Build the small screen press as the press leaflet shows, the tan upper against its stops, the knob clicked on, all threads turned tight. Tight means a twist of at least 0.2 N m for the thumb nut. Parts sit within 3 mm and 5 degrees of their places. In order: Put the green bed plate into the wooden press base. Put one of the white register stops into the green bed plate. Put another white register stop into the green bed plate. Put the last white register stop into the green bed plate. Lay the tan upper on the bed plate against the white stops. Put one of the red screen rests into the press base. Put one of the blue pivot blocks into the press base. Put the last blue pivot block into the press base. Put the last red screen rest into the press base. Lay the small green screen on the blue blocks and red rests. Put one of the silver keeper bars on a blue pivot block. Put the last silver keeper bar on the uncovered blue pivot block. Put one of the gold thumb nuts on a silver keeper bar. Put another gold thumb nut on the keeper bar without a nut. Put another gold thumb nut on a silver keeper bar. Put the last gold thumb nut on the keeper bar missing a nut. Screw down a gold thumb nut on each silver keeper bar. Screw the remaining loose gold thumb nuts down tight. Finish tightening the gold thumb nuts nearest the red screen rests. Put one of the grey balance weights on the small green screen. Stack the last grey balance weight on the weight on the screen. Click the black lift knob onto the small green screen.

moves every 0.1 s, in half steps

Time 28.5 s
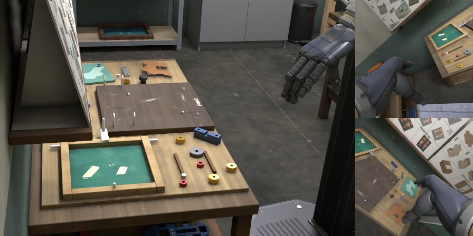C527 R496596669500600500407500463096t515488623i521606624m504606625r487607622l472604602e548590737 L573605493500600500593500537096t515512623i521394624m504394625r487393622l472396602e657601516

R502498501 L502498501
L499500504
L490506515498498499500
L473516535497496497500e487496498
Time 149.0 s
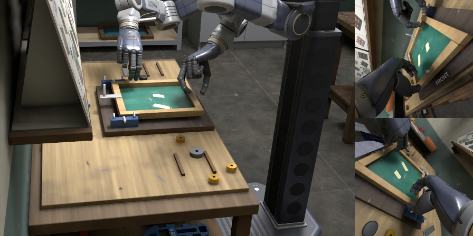C527 R474660635492599485522487403030t515524624i524569626m506569626r490540566l479539559e498640733 L522659608502584446597510520030t514476625i524430626m506431625r490460566l478461559e530578578

hold
L502500499
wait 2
Lt500505501i499493502m500505497
Lt500517502i496480502m499518483
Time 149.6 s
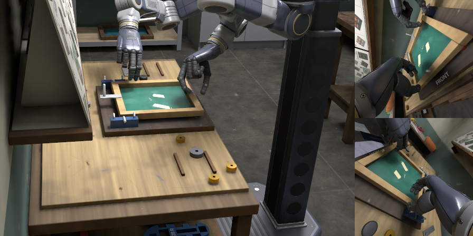C527 R474660635492599485522487403030t515524624i524569626m506569626r490540566l479539559e498640733 L522659608502584446597510520032t514477625i524429626m506432625r490460566l479461560e530578577

Lt501528500i495471499m499523466
Lt501528498i495474497m500518459
Lt501520496i495484496
Li496493498m501502484
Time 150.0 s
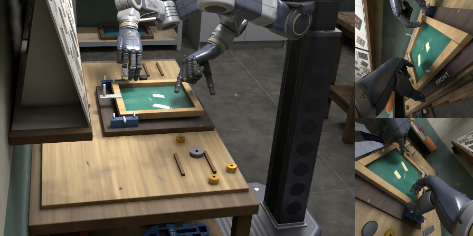C527 R474660635492599485522487403030t515524624i524569626m506569626r490540566l479539559e498640733 L522659608502584446597510520067t515508624i518397625m506456581r490460566l479461560e530578577

Lm500500493
Lm500500496
hold
hold
Rt500499500i500502500m500499499
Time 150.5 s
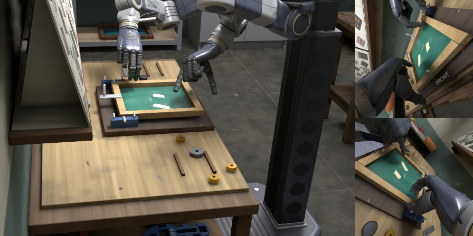C527 R474660635492599485522487403030t515524624i524569626m506569626r490540566l479539559e498640733 L522659608502584446597510520071t515512623i515394624m506457574r490460566l479461560e530578577

Rt500492502i499511502m499492494
Rt500479502i497523502m499481478
Rt500471500i495529499m499476461
Rt500473497i495524496m499485460
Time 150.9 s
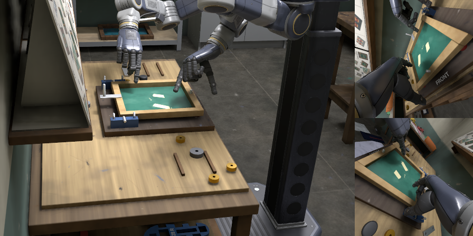C527 R474660635492599485522487403057t515499626i520597627m505545593r490540566l479539559e498640733 L522659608502584446597510520071t515512623i515394624m506457574r490460566l479461560e530578577

Ri496513496m501495474
Ri496505498m501499491
Rt500497499m501500496
hold
hold
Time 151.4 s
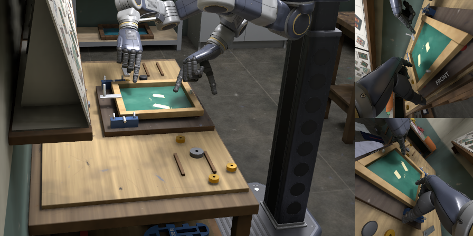C527 R474660635492599485522487403072t515488623i515606624m506544575r490540566l479539559e498640733 L522659608502584446597510520071t515512623i515394624m506457574r490460566l479461560e530578577

hold
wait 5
R499498519501518498500t500513502i500492502 L501478502t500485502i500508502e512500484
R495498541504538493500t500516501i499489502 L493460504500502500500t500482499i500511502e525504466
R491498563505556488500t500514498i500488501 L464466513504514499500t500484495i500513501e537522448
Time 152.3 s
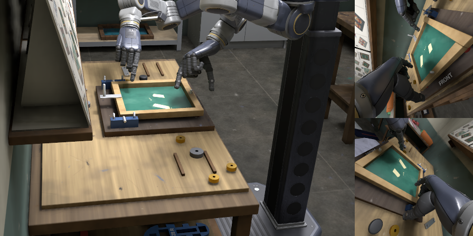C527 R473660639493599487508488401057t515498625i515598626m506544575r490540566l479539559e500641737 L521654608502584446597510520056t515500624i515402626m506457574r490460566l479461560e532578574

R487500577506572484500t500509493i500489495 L429482523508524498500t500488488i500512494e538534439
R485500584503580482500t501511486i500490490 L400492529512534499500t501489485i500510490e543528446
R485500585501582481500t501510485i501488483 L382496532514540498500t501488488i501512483e540516459
R486500587497582482500t501512489i501490487 L377498534513542496500t501488493i501510487e529512471
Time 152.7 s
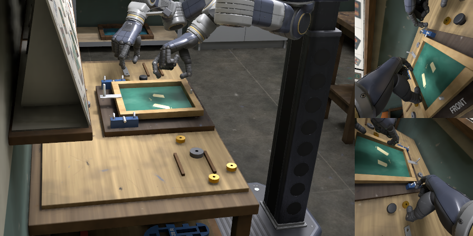C527 R470660657500600492451493413034t516513612i515582615m506544575r490540566l479539559e507645749 L501652614493588453600507497031t517484609i516419615m506457574r490460566l479461560e541584563

R486506587495582483500t501511495i501490493 L375498536513544496500t500492498i501510493e514516483
R485518585493580483500t500503500i500501500 L375498534515544496500i501508499e504522491
R487532579492574486500t500505498i501494498m500500498r500500499l500500499 L375498534515542494500t500499500e488526501
R493550560493556490500t500501499i501495499m500500499r500500501l500500501 L375498534513542494500t500501500e473526514
